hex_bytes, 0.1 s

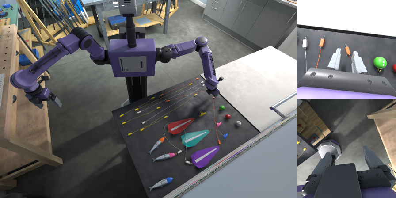R -557 661 437, 0 100 0, -100 0 -6, 94. L 539 882 700, 49 85 20, 40 0 -92, 34. Base. Camera 934, 0 81 59, 100 -1 0

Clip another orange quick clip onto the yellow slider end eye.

8008008008008008000008287FF8638C28026C2C20800800800
